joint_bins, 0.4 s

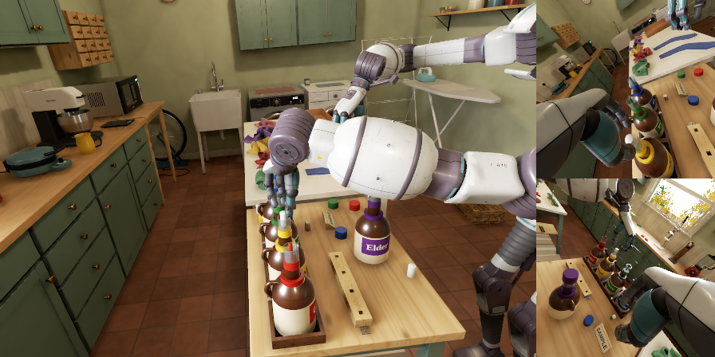R joints 84 63 -76 121 66 -61 30, 621 -200 318, 0 0 -100, 87 50 0, 41, tips 22 27 153, 34 89 155, 9 88 154. L joints 74 19 -42 56 75 -79 -48, 876 102 258, -1 -1 -100, -35 94 0, 36, tips 21 -31 154, 34 -85 155, 9 -90 154. Torso joints 553. Camera 925 804 664, -2 -91 -42, -100 6 -8

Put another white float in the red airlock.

128 128 128 128 128 128 128 87 128 128 128 128 128 128 128 128 128 103 156 127 202 120 133 185 74 128 128 128 128 128 128 128 131 128 128
